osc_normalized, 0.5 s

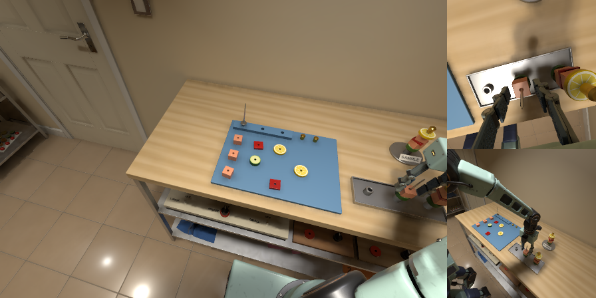R 452 -296 87, 0 0 -100, 2 -100 0, 50. Base. Camera -7 156 659, 60 18 -78, 28 -96 0

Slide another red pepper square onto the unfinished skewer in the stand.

[-0.006, 0.065, 0.420, 0.000, 0.000, 0.000, 0.28, 0.000, 0.000, 0.000]
